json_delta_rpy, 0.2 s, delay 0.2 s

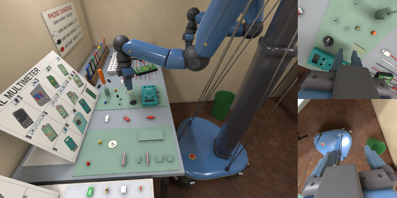R 265 -250 99, 0 0 -100, 0 -100 0, 94. L 499 206 64, 0 -1 -100, 72 -69 0, 26. Base. Camera 153 751 509, 30 -70 -65, -93 -36 -4

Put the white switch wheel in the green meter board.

{"left": {"position": {"x": -13.2, "y": 54.0, "z": 0.1}}}
